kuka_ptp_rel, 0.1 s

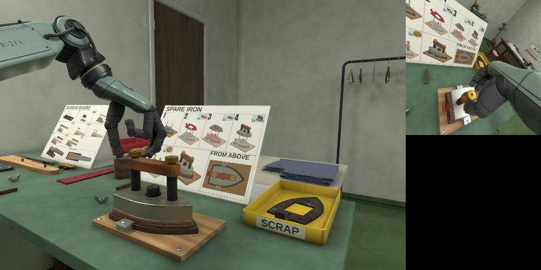R joints -3 10 101 -28 -87 47, 617 -56 1005, 0 0 -100, 66 -75 0, 47, tips 20 23 149, 31 89 150, 8 89 150, -13 48 78. Torso joints 823. Base. Camera 166 -450 1108, 89 44 -12, 44 -90 0

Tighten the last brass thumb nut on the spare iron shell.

GRIP(44.7)
SET_middle({middle_x -0.1, middle_y -1.1, middle_z -0.3})
